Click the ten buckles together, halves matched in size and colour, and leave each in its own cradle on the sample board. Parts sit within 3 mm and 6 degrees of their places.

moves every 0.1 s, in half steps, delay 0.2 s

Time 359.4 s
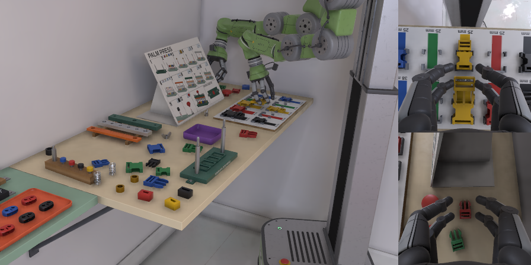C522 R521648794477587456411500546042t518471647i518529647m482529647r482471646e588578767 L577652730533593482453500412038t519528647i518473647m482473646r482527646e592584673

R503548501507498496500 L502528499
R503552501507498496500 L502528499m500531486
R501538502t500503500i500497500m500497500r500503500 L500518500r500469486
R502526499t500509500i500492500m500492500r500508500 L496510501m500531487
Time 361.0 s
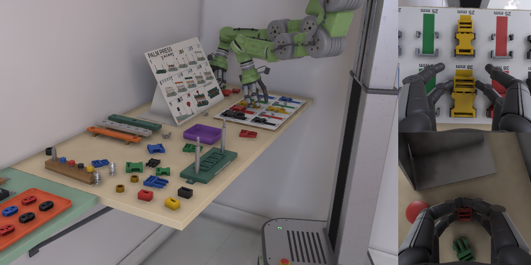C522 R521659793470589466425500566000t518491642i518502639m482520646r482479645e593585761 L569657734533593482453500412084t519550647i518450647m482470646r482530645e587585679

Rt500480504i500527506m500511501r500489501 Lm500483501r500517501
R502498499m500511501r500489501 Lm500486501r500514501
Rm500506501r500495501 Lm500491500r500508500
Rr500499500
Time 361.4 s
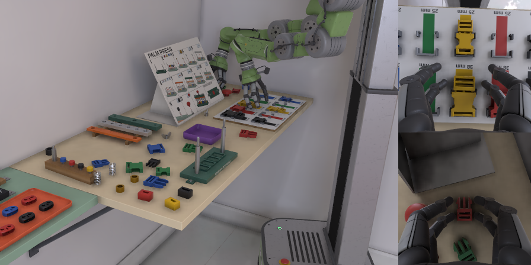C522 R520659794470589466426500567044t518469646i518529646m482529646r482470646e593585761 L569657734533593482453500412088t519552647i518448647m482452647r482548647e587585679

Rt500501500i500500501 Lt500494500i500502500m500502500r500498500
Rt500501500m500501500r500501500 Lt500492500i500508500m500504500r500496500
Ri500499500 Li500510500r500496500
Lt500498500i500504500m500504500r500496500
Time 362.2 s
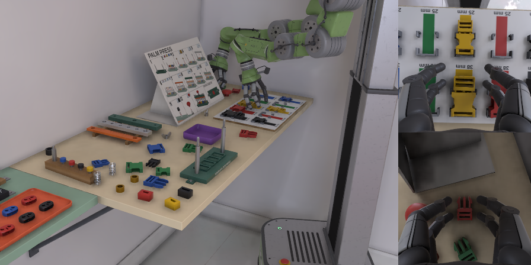C522 R521659793470589466426500567045t518469646i518530647m482532647r482469647e593585761 L569657734533593482453500412072t519545647i518457647m482455647r482544647e587585679

Lt500493499i500511499m500511499r500490499
Rm500500501 Lt500498500i500501500m500501500r500499500
Rm500500501 Lt500495499i500506499m500507499r500493499
Lt500501500i500495500m500496500r500504500
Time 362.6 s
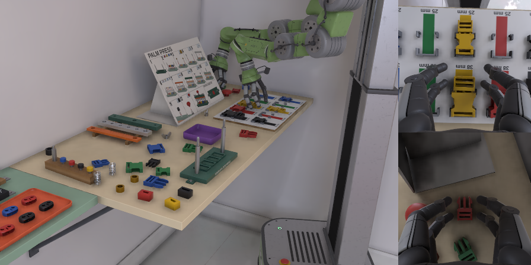C522 R521659794470589466426500567045t518469646i518530647m482532647r482469647e593585761 L569657734533593482453500412062t519541646i518463647m482462647r482538646e587585679

Rm500500499
Rm500500499 L501486497
R501498497 L501472496501498502500t500501500i500497500m500497500r500503500
R501488497e502508499 L492458488503486503500t500507500i500493500m500493500r500507500
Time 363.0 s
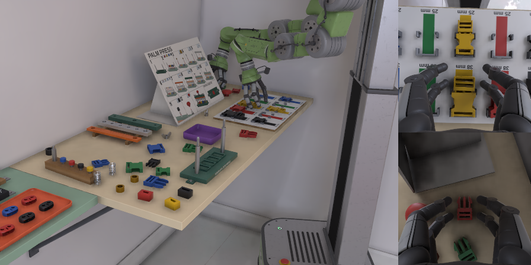C522 R521659794470589466426500567045t518469646i518530647m482531646r482469647e593585761 L569656734533593482453500412067t519542646i518459647m482459647r482541646e587584679

R503474497e505508496 L481454475503468508500t500512500i500488500m500488500r500512500
R513464495502494499500e507498496 L465468455505444513500t500514500i500485500m500485500r500514500e511508435
R524460496505488496500t500502500i500497500m500498500r500503500 L454488440504424518500
R540464495510480492500t500504500i500495500m500496500r500505500 L449500433501412521500t500505500r500506500
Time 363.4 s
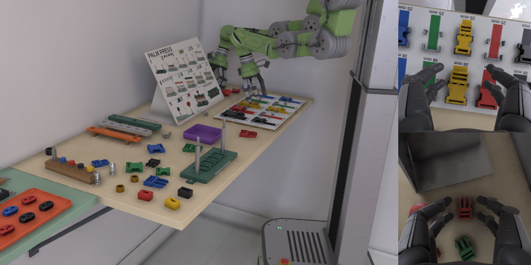C522 R521655793471589466425500566045t518469646i518530647m482531646r482469647e594585760 L565648730530595492474500404089t519553646i518448647m482448647r482552647e589583670

R555470494516472490500t500504500r500505500 L446500434497410522500i500498500m500498500
R570480493519466487500t500504500m500496500 L446500436494410521500
R576486493521462487500i500495499m500496499r500505499 L447500438490410520500
R575492491521462488500t500509498i500486496m500487497r500513496 L447504438487412517500
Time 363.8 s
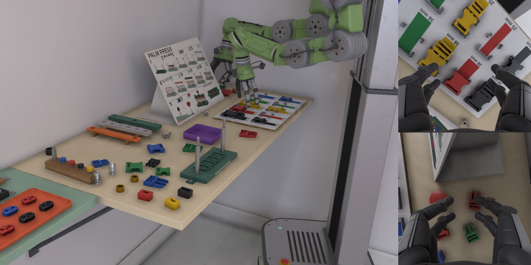C522 R532649792482594471414499551036t518474646i518526646m482527646r482474647e598584756 L553648717516598507537500407099t519558647i518442647m482442647r482558647e594587655

R571498491520464491500t500501500i500498500m500499500r500502500 L448508442486416515500
R557504493516472492500t500498500i500504501m500502501r500496501 L459514453487432513500
R540506495513480494500t500496501m500505502r500493502 L474518467490454508500
R522504497507488496500 L488512483493476504500
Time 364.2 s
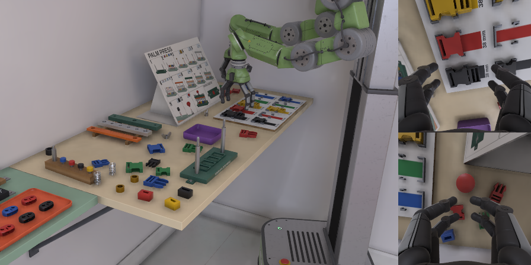C522 R547648791494598482404499529028t518477646i518521646m482523646r482479646e606585748 L542650705502600503583500444100t519558647i518442647m482442647r482558647e596587650

L496504493
hold
hold
L504518501
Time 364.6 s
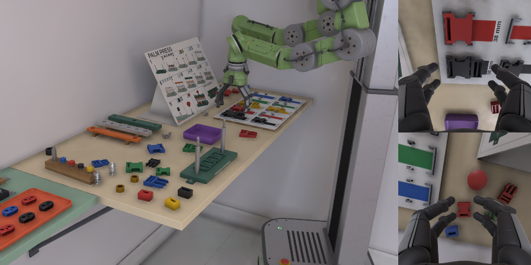C522 R549649791496599485403500524034t518475646i518525646m482525647r482475646e607586747 L540652703500600500588500453100t519558647i518442647m482442647r482558647e596587650

L503536501t500496500i500503500m500502500r500498500
L502536499500502500500t500490500i500508500m500508500r500492500
L500524500t500487500i500512500m500512500r500488500
Lt500491500i500512500m500512500r500488500
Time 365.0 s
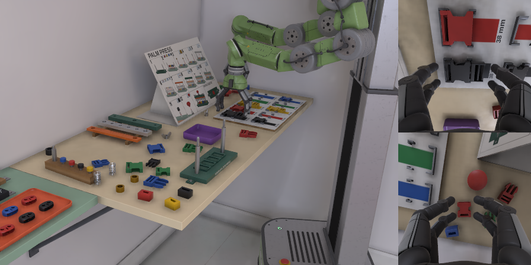C522 R549649791496599485403500524034t518475646i518525646m482525647r482475646e607586747 L540657704500600500588500452092t519553647i518445647m482444647r482555647e596589651

L502502499i500512500m500512500r500488500
Lt500501500i500508500m500508500r500492500
R503502497 Lt500487500i500527497m500526497r500473497
R504522499 Lt500473496i500543490m500543490r500456489
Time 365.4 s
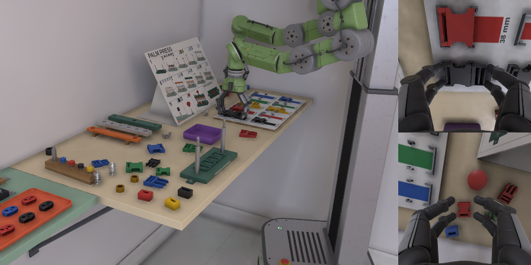C522 R549649791497599485403500524034t518475646i518525646m482525647r482475646e607586747 L540658704500600500588500452080t518548647i518453647m482452647r482548647e596589651

R505544502 L503504497t500470495i500544489m500544489r500451487
R505548502 Lt500470495i500544488m500543489
R503538501501502502500t500502500i500498500m500497500r500502500 Lt500471495
R501526497t500504500i500496500m500495500r500504500 Lm500543488r500453487
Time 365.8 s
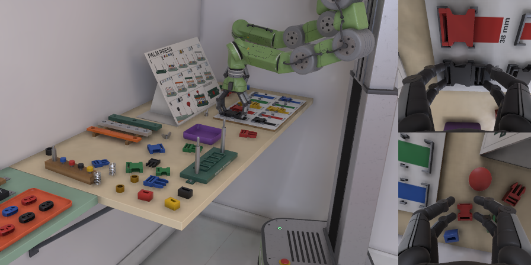C522 R550656792497599484403501524034t518475646i518525646m482525647r482475646e607589747 L540658704499600501588501452073t518546647i518456646m482456646r482546646e596590650

R501516497t500504500m500495500r500504500
Rt500504500i500496500m500495500r500504500
Rt500504500i500496500m500495500r500504500 Lt500479498i500534493m500534494r500463493
Rt500504500i500496500r500504500 L503504497t500493500i500512500m500512500r500487500
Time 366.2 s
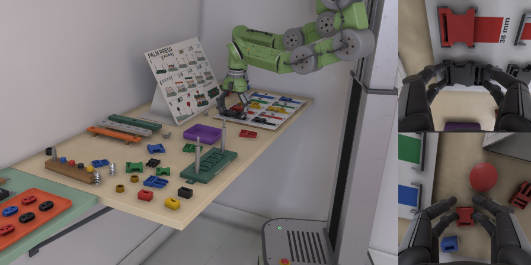C522 R550660792496599485403500525025t518480646i518521646m482520646r482478646e607590747 L540658704499600501588501452073t518546647i518456646m482456646r482545646e596590650

R501498497i500496500r500504500 L503502497t500501500i500499500m500499500r500501500
R501488497t500505498i500492497m500491497r500509497 Lt500501500i500499500m500499500r500501500
R501474496500498500500t500511495i500483493m500481492r500519492 Lt500501500i500498500m500498500r500501500
R493458479502492499500t500515493i500478489m500475488r500525488 L502500499t500502500i500498500m500498500r500501500
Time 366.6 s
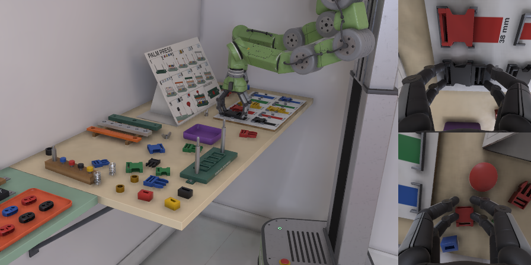C522 R550660792496599485403500525015t518484646i518516646m482517647r482482646e607590747 L540658704499600501588501452077t518548647i518454646m482454646r482548647e596590650

R485452456504482499500t500510495i500485493m500477489r500522490 L503498497t500505500i500494500m500493500r500505500
R473454422506468498500t500502499i500497499m500484493r500515494 L503486497t500510500i500487500m500487500r500511500
R462462395506456500500t500495502i500507503m500494498r500505498 L502472495500498500500t500499500i500502500m500503500r500497500
R457476381508452499500t500491503i500512504m500499499r500501500 L502458487504486499500t500486500i500512500m500512500r500489500
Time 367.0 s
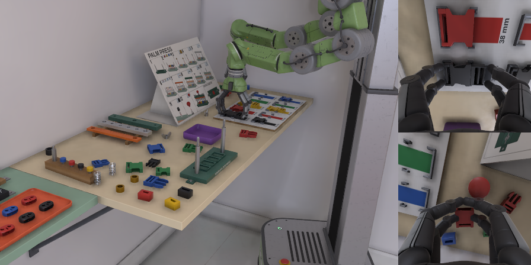C522 R547651783498599487401500512000t518492642i518504641m482515645r482484645e608587743 L540657704500600500588500452089t518553647i518448647m482448646r482553647e596589650

R457490380509450501500t500493503i500510504m500498500r500501500 L503454472506468498500t500484500i500512500m500512500r500489500e512492479
R457498380507450502500t500500501i500501500m500492497r500508497 L504466450511446496500t500489500i500511500m500511500r500489500
R459500379507450502500t500509496i500488495m500483493r500517493 L505480433515426495500t500497500i500505500m500505500r500495500
R469500378508450504500t500515493i500479490m500475488r500525489e492500490 L506492424518416498500i500505500m500505500r500495500e553508446
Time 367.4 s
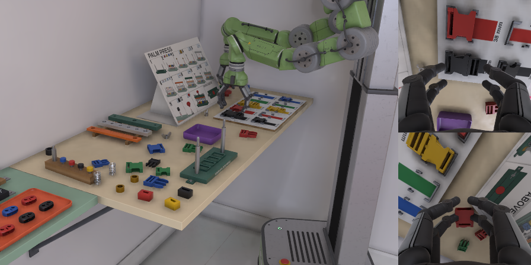C522 R537648759501600494403500477013t518485645i518514645m482516646r482483646e609587737 L540649698500600505596501472065t518540647i518458647m482458646r482543647e599587646

R488500377506450504500t500511495i500485493m500477489r500523490e508506480 L508498423517414500500t500497500i500504500m500504500r500495500e563512449
R528498389503454503500t500503499i500495498m500482492r500517493e538508483 L510500425518416502500t500493499i500510499m500510499r500490499e570506453
R567498405501460502500t500495502i500506503m500492498r500507498e566508490 L509498427517416507500t500498500i500502500m500502500r500498500
R594500423496466499500t500491503i500512505m500499500r500501500 L509500427514416510500t500499500r500499500
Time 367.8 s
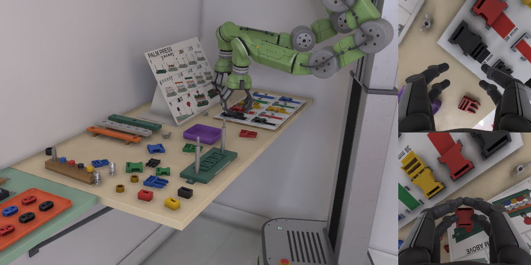C522 R535648735501600500417501445000t518492642i518504641m482515645r482484645e612588733 L541648683494598517594500533055t518536647i518465646m482465646r482536647e612588635

R606502434492470496500i500511504r500501500 L511502427512414511500t500501500r500502500
R610502437491470492500t500499500i500502500m500492497r500507497 L509502427511414513500
R608502438490470489500t500508498i500490496m500485494r500514495 L508502432510418516500
R608510438489468487500t500514494i500480491m500477489r500523490e536486513 L505502447505436513500e551584483
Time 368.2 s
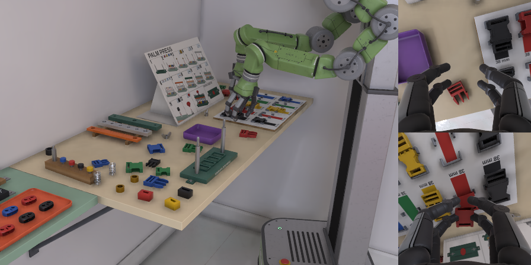C522 R555648719502600498432500427013t518485645i518514645m482516646r482483646e630586734 L542648668476595518558499582054t518535647i518465647m482465646r482535647e629587628

R604518439491468486500t500513494i500481491m500475487r500525488 L503502465501456510500e530580488
R583524453492474488500t500506497i500491496m500479490r500521491 L500500481500476506500e513544494
R557522470493482492500t500491505i500513506m500502502r500500502
R531514485t500491504
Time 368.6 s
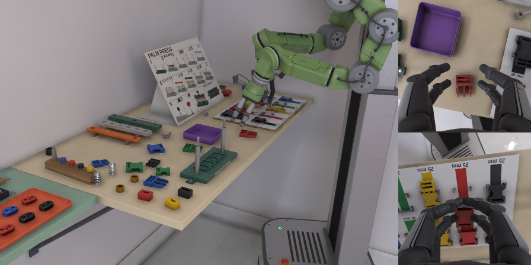C522 R576651707511599494449500414000t518492642i518504641m482514645r482484645e640587741 L543648659463592511526499597054t518535647i518465647m482465646r482535647e637598625

R511506494499498496500m500502502
hold
Rm500499500r500502500
hold
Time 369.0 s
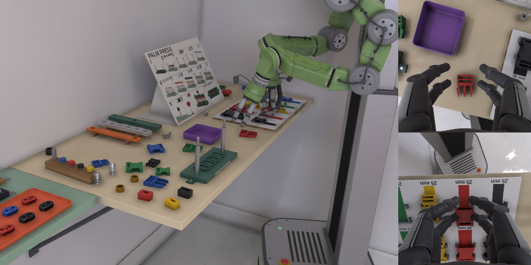C522 R580652705513599493452500412016t518484646i518516647m482518648r482483647e641588742 L543648659463592510526500597054t518535647i518465647m482465646r482535647e637598625

Rm500498499e503550501 L500500500
Rm500497499r500502499 L498500501
R499500503 L498502501
Rm500497499r500503499
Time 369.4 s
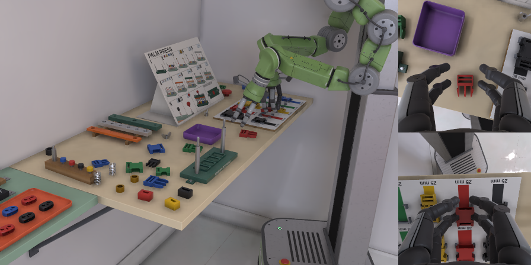C522 R580652705514599493452500412017t518484646i518516647m482518647r482483648e641588742 L543648659463592510526500596054t518535647i518465647m482465646r482535647e637598625

R500500500
Rr500503499
Rm500496498
R500500500
R502508499 L501512502
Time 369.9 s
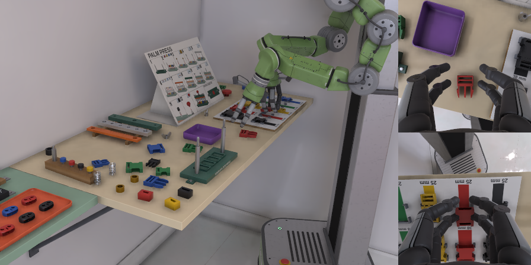C522 R579653705514599493452500412017t518484646i518516647m482517647r482483647e641588742 L542648659463592510526500596054t518535647i518465647m482465646r482535647e637598625

R504520499e501500502 L503534503499498498500e499516498
R503526501m500496499r500504498e501496502 L503548503e499522496
R499522503 L503546503
R496514501t500494500i500506500m500503499r500497498 L501534502t500495500i500506500m500505500r500494500
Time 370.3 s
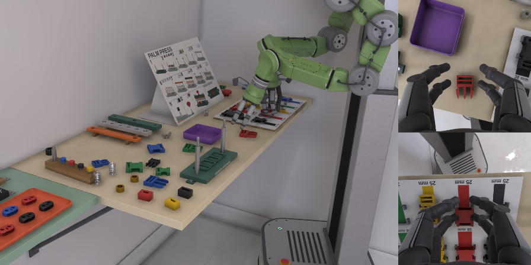C522 R580655705514599493452500412017t518484646i518516647m482517647r482483647e641588742 L543653659464593510526500597054t518535647i518465647m482465646r482535647e637601625

R498508501t500489501i500512500m500510499r500490499 L502520499t500489500i500511500m500511500r500489500
Rt500486500i500514500m500516499r500484499 L500508500t500492499i500511498m500511498r500489498
R501500502m500513500r500487500 L502504499t500499500i500501500m500501500r500499500
Rm500507501r500493501 Lt500498500i500502500m500499500r500501500
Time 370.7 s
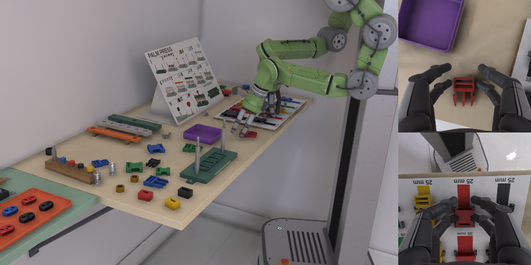C522 R579658706514599493452500412032t518476647i518524647m482522646r482478646e640588741 L543659660464593509525500597040t518528647i518471647m482471647r482529647e637602625

R500500500 Lt500490498i500513497m500515497r500485497
Rr500500501 L500494500t500478493i500530489m500531489r500468489
L500480500t500473488i500538481m500542480r500458480
R500494500 L502466506500508500500t500508503i500489504m500503501r500497501
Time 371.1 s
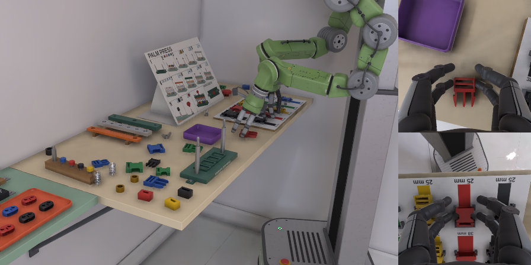C522 R579658706514599493452500412047t518468646i518531647m482531646r482468646e641588741 L543659660464593509525500597024t518521645i518481645m482472646r482528646e637602625

R500480500r500501500 L505456513500524500500m500504501
R492466507500496500500t500501500i500498500m500498500r500502500 L510456524500548500500i500479508r500496500
R477456519500490500500t500506499i500490498m500490498r500510498 L517464537500572500500m500506499
R452444538501480502500t500502500i500498500m500498500r500502500 L519478544500588500500m500507499r500493499
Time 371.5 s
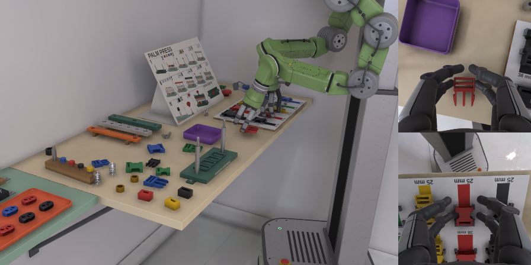C522 R579655706514599493452500412047t518468646i518531647m482532647r482468647e641587741 L544652662465593514537500593024t518521646i518481646m482472648r482528648e637600625

R425432558501468502500t500505500i500493499m500493499r500507499 L519490549500594500500r500493499
R406440572501460502500t500499501i500503501m500503501r500497501 L519498549502596499500m500508498r500492498
R400468579503456503500 L519500550501596497500m500509498r500491498
R400492579503458503500 L517500551501596497500m500510498r500490498
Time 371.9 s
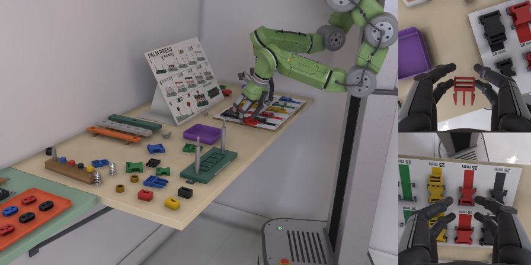C522 R568643715513599495468499405036t518473646i518525646m482525646r482474646e632586735 L549648671479593531584501554032t518524647i518476647m482472648r482528648e632601628

R403500580503458503500i500502500e447510493 L518500553500596500500m500510497r500490497e432512519
R410500584501464504500 L520500552500596500500m500511497r500489497e429510522
R422498592501476502500 L522500552501596497500e425504528
R447498605503498501500 L520498552501596497500m500512497r500488497
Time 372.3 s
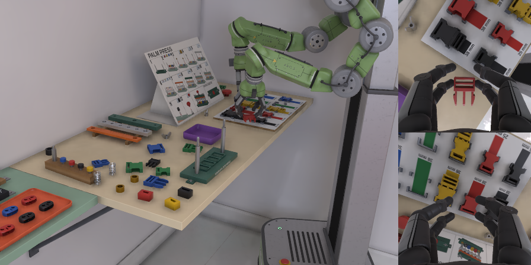C522 R547641732512599499498499400041t518471647i518528647m482529647r482471647e614587733 L553648682504593537599501488032t518524647i518476647m482472647r482528647e620603632

R483498616503522501500 L521498554500596500500m500513497
R499498621503518501500 L523498555500596500500m500513496r500487496
R495500620503488503500 L525498555499594498500m500514496r500486496
R478502620501454504500 L523498555499594498500e443468555
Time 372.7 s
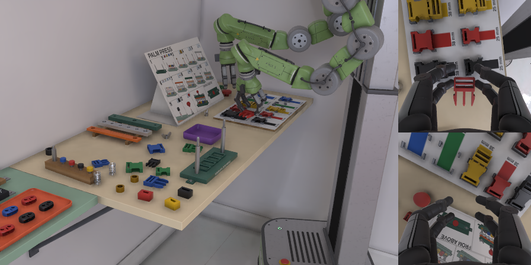C522 R539641754513599498495499400042t518471647i518529647m482529647r482471647e604588738 L558648693527593526569500428032t518524647i518476647m482472647r482528647e605601639

R464506618502430506500e470514523 L521498554500594500500m500515496r500485496e453458560
R457516616501416508500 L523502554502594499500e463454564
R457534614500412506500e473514526 L525506555502594499500m500516495r500484496e470458567
R463538601500422506500e477504525 L524512547502582499500m500517495r500483496e480470560
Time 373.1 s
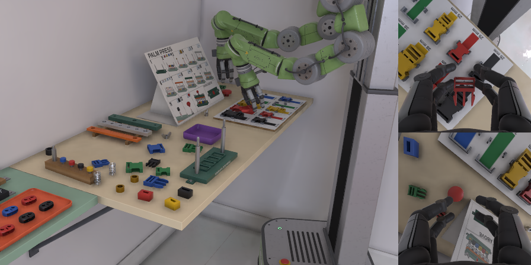C522 R533642779510599502530499405042t518471647i518529647m482529647r482471647e595590746 L563648704537593502507499400032t518524647i518476647m482473647r482528647e595593652

R472530577501440504500 L520514533503562501500r500483495e490480546
R483518544501464504500e481502519 L514514516501536502500m500517495r500482495e496492527
R493506515503484503500 L506506504m500518495r500481495e498498511
L501500497502502499500
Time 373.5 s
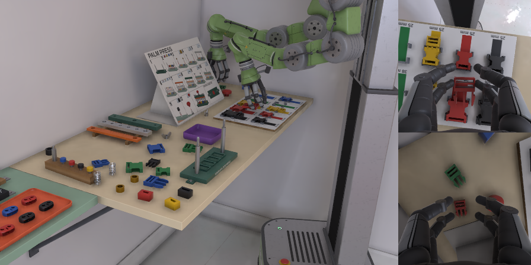C522 R526649799506600504572498431042t518471647i518529647m482529647r482471647e588590755 L567651712534593483455500411032t518524647i518476647m482473647r482528647e593589661

L502500495502500499500m500519494r500480494
hold
Lm500520494r500479494
R502502499 L500502500
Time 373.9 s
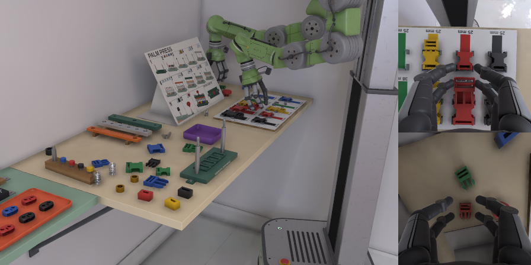C522 R526650799504600505575500434042t518471647i518529647m482529647r482471647e588590754 L567652712533593482452500412032t518524647i518476647m482473647r482527647e593589662

R503522497 L501514497m500521493r500478493
R502542495 L503524497501502502500
R502548495500502500500 L503526497m500522493r500477493
R501538497t500503500i500497500m500497500r500503500 L499518498
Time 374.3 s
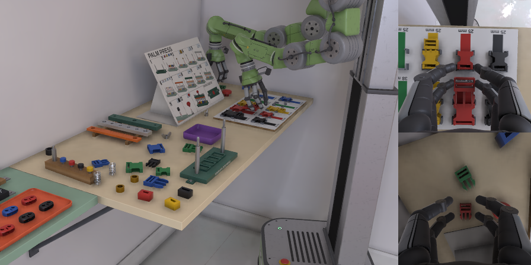C522 R526653799505600505575500433042t518471647i518529647m482529647r482471647e588592754 L567654712533593482452500412032t518524647i518476647m482473647r482527647e593590662

R502524499t500509500i500491500m500491500r500509500 L496510501500500500500m500523493r500476492
R502512499t500505500i500495500m500495500r500507500 L491504505
R504506499t500506500i500495500m500495500r500505500 L484504508m500524492r500475492
R501502497t500501499 L478502510
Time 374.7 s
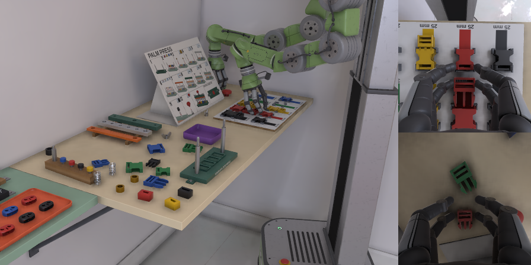C522 R526660799505600505574500433031t518477647i518524647m482524647r482476647e588594754 L566657713533593482451500413032t518524647i518476647m482473647r482527647e592591663

Rt500508498i500489497m500489497r500511497 L474504511m500525492r500475492
R501500497t500515494i500478491m500477491r500523491 L474502511t500503500i500497500m500522492r500477492
R501488497t500521491i500471486m500468485r500532485 L483502506t500509500i500491500m500516494r500483494
R501472497t500513494i500482491m500472487r500528487 L492500503t500514500i500486500m500509495r500490495
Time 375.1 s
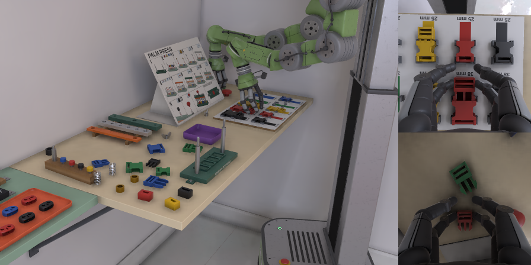C522 R526661799504600505574500433018t518483645i518517645m482521646r482479647e588594754 L562657715533593482451500413032t518524647i518476647m482473647r482527647e588590667

R502456499t500489505i500514507m500498501r500502501 L499498498t500514500i500485500m500504497r500496497
R502446499i500516507r500503501 Lm500501498r500499498
R501434497i500514506m500497501 Lm500499499r500501499
R504420494m500495499r500505499 L501496497m500497500r500503500
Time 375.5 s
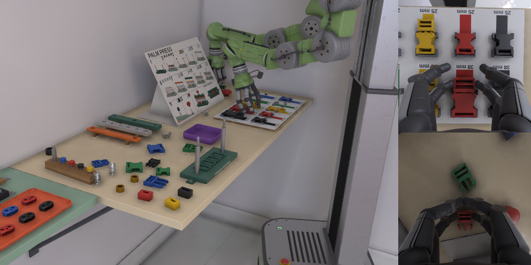C522 R526655799504600505574500433004t518488644i518508643m482522647r482478647e588592754 L560657716533593482451500413061t518539647i518462647m482472645r482528645e587590667

R517406482500502500500m500494499r500505499 L501488497m500495501r500505501
R534402463499504498500r500506498 L499480498m500492501r500508501
R556430434499510498500m500493498r500507498 L496472495501506502500m500491502r500510502
R571466410497516499500m500492498 L488466489502512506500m500492501r500508501
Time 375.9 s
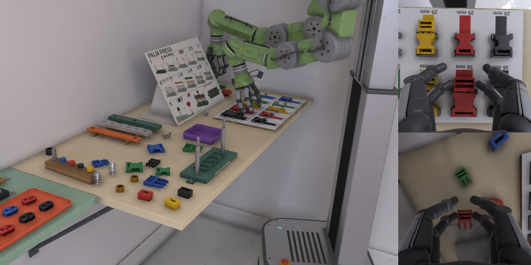C522 R528638797504600506573501432021t518481647i518518647m482522648r482478648e591586752 L560656716533593482451500413067t518541647i518458647m482468645r482532645e587589667

R557490389497526499500m500492497r500508498 L477468482504522507500t500506500i500494500m500489501r500511501
R526496379497536499500m500491497e544498455 L465474478508530510500t500512500i500489500m500486500r500514500
R493502374497546497500m500491497r500509497e515504470 L450484473510540511500t500515500i500485500m500484500r500516500e501500485
R476504375497550497500m500491497e497502478 L440492468511546513500e502506480
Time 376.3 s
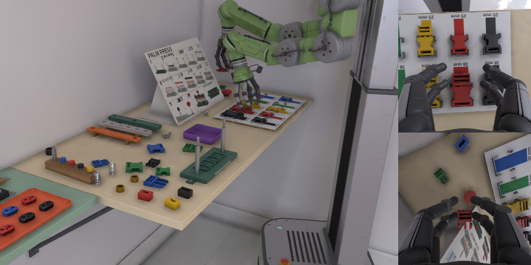C522 R539631778504600505563502422021t518481647i518519647m482521648r482479648e605584740 L556649714527594481442500419073t518545647i518455647m482456647r482544647e587588666

R487500376497550499500m500490497r500510497e505500477 L435498463513550514500e501504489
R520502379497548499500r500510497 L435500463517552513500
R561498395497542499500m500489496r500511496 L438496462519552512500
R588508413497534499500i500499500m500493498r500507498 L442498461519552512500r500501500
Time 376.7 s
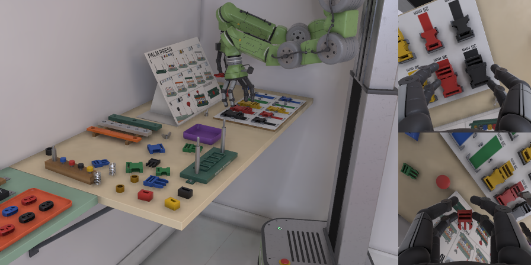C522 R536631753506600503533501406021t518481647i518519647m482521647r482479647e608585735 L542648708513598483418501442098t518557647i518443647m482443647r482557647e587589661

R582538436498524501500t500504499i500494498m500491497r500509497e555492494 L443498463518548511500e495548474
R560570458497516499500t500509497i500487496m500485495r500515495 L447500468517542507500
R531574479t500513495i500482492m500478491r500522491 L454500476514534504500
R510558492t500509496i500487494m500479492r500521492 L467500484510524503500
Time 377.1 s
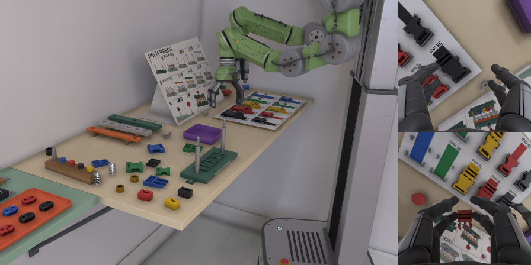C522 R551636736507600502512501401016t518483646i518515646m482521647r482479647e624584733 L530648700502600494403500475099t518558647i518443647m482443647r482558647e586598655

R502540499t500493503i500510504m500495500r500505500 L482500491505514502500
R502526499
R504512499m500494499r500506499
Rm500492498r500508498
